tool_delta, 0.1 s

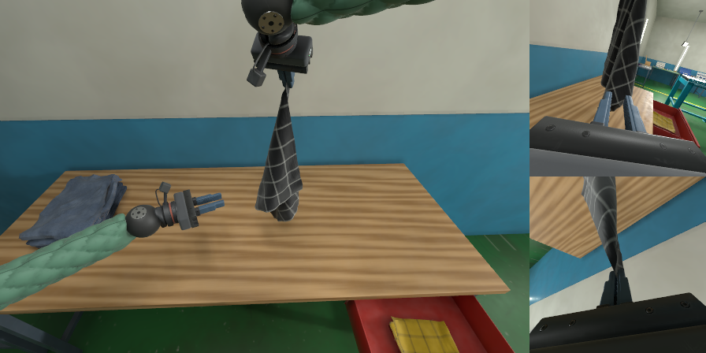R 57 175 553, 23 76 61, -93 -2 37, 2. L -137 494 466, 92 3 40, 40 0 -92, 22. Base. Head 0 40. Camera 1604, 0 65 76, 100 0 0

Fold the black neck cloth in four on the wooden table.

R499499500509506515498 L500500500500500500500 B500500500
